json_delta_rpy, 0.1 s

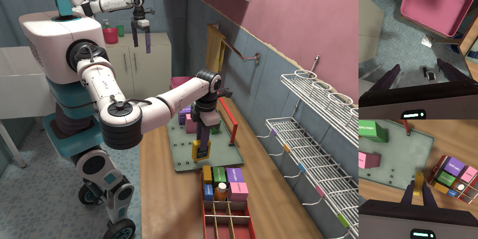R 281 -511 133, 1 0 -100, -37 -93 0, 25. L 521 257 226, 0 0 -100, 0 -100 0, 128. Base. Camera -160 -888 687, 52 60 -61, 76 -65 2

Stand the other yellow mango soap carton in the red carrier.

{"right": {"position": {"x": -14.4, "y": -2.5, "z": 3.9}, "rotation": {"roll": 0.0, "pitch": 0.0, "yaw": 3.9}, "grip": 0.16}}
